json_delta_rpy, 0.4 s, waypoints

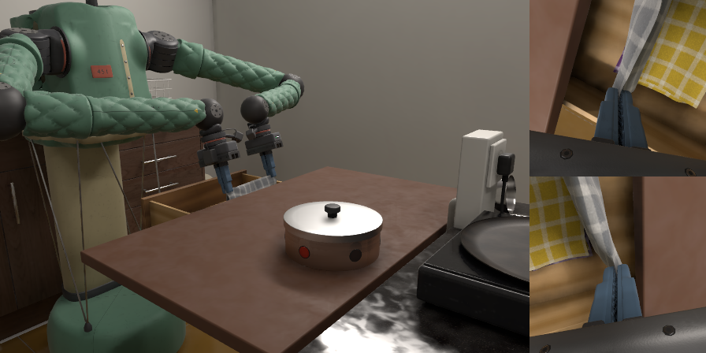R 680 -1 798, 31 0 -95, 94 15 31, 2. L 645 225 786, 31 0 -95, -94 -15 -31, 2. Base. Camera 1535 -809 1146, -64 72 -26, 75 66 -2

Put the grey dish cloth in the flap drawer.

{"right": {"position": {"x": -43.2, "y": -2.0, "z": -40.7}, "rotation": {"roll": -1.0, "pitch": -2.2, "yaw": 2.0}, "grip": 0.03}, "left": {"position": {"x": -48.4, "y": -2.2, "z": -45.2}, "rotation": {"roll": -0.9, "pitch": -2.6, "yaw": 1.7}, "grip": 0.03}, "base": {"forward": -0.2, "left": 0.0, "turn_left": 0.0}}
